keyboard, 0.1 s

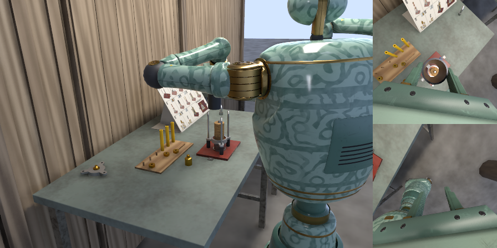R 597 321 1431, 0 100 -1, 89 0 45, 48. L 108 347 1346, -7 87 49, 99 0 13, 57. Base. Camera 654, -1 36 93, 100 4 0

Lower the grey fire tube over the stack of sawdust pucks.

L> d6 f13 s1 e1 x10
